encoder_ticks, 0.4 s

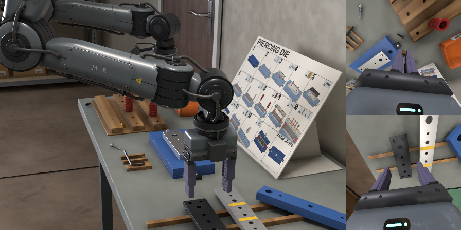R joints -18 -6 21 101 -9 -82 77, 295 -343 93, 0 0 -100, 100 0 0, 70. L joints -9 5 -12 96 -36 -86 4, 346 153 114, 0 0 -100, 71 71 0, 11. Torso joints 672. Base. Camera -58 -1219 605, 28 89 -35, 96 -29 1
1845,1981,2287,3192,1947,1117,2923,70,1949,2100,1916,3142,1634,1070,2088,11,672,0,0,2048

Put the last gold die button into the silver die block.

1845,1981,2288,3192,1947,1117,2923,70,2023,2094,1727,3065,1724,1083,2182,0,672,0,0,2048
